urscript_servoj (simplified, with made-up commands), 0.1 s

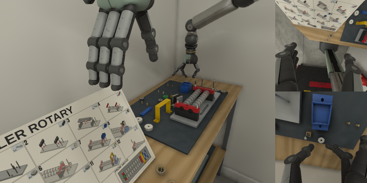R joints 72 54 -102 51 -62 8 79, 535 -550 82, -1 1 -100, 98 20 -1, 30, tips 0 -29 144, 23 101 130, 0 19 145, -23 100 131. L joints 137 53 -126 134 -74 22 -105, 398 257 393, 0 0 -100, 0 -100 0, 126, tips 0 76 145, 23 -74 147, 0 -74 147, -23 -74 147. Torso joints 935. Base. Camera 227 489 473, 52 -74 -43, -83 -55 -6
right: servoj([1.2534, 0.9352, -1.7889, 0.8978, -1.0888, 0.1477, 1.3842])
right: rq_move(194)
right: set_thumb([0.000, -0.029, 0.144])
right: set_index([0.023, 0.101, 0.130])
right: set_middle([0.000, 0.019, 0.145])
right: set_ring([-0.023, 0.100, 0.131])
left: servoj([2.3965, 0.9277, -2.1916, 2.3364, -1.2967, 0.3789, -1.8289])
left: rq_move(0)
left: set_thumb([0.000, 0.076, 0.145])
left: set_index([0.023, -0.074, 0.147])
left: set_middle([0.000, -0.074, 0.147])
left: set_ring([-0.023, -0.074, 0.147])
set_torso([0.935])
set_base([0.000, 0.000, 0.0000])

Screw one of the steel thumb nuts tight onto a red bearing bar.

right: servoj([1.1892, 0.8719, -1.7902, 0.7711, -1.0349, 0.1810, 1.3724])
right: rq_move(189)
right: set_thumb([0.000, -0.026, 0.145])
right: set_index([0.023, 0.103, 0.129])
right: set_middle([0.000, 0.024, 0.147])
right: set_ring([-0.023, 0.102, 0.129])
left: servoj([2.3979, 0.9292, -2.1912, 2.3389, -1.2975, 0.3798, -1.8278])
set_base([0.000, 0.000, -0.0001])
